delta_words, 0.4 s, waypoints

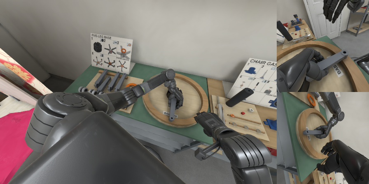R 310 483 152, 40 91 12, -28 0 96, 42, tips 15 18 124, 21 75 125, 4 75 125, -12 76 122, -27 78 110. L 233 596 325, -19 89 -40, -90 0 44, 25, tips 16 -26 124, 20 -67 125, 5 -66 126, -12 -64 122, -28 -62 109. Base. Head 39 52. Camera 651, -1 80 60, 100 1 0

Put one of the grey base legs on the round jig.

R right 0 tipaway 0 close 1t500500500m500500500r500500500l500501500 L left 1 down 2 away 1 tipaway 0 open 5t500502500i502498500m500497500r500497500l501496500 B500500500 E499498
